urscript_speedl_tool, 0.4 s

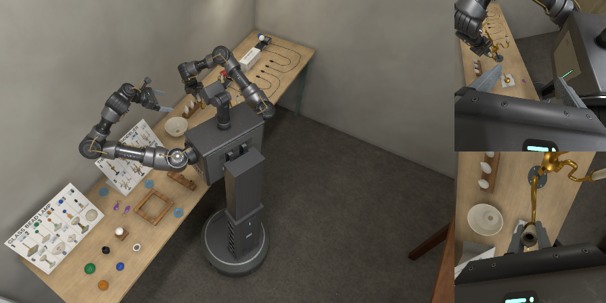R -237 1407 1483, 18 97 14, 98 -18 -4, 23. L -340 1065 1100, 69 62 37, 44 6 -90, 110. Base. Camera 1752, -3 80 59, 100 4 0

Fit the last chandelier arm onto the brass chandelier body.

speedl(in_tool([0.065, 0.002, 0.029, -0.03, 0.10, 0.71]), a=5) # right
rq_move(254) # right
speedl(in_tool([0.000, 0.000, 0.000, 0.00, 0.00, 0.00]), a=5) # left
rq_move(0) # left
set_base([0.000, 0.000, 0.000])
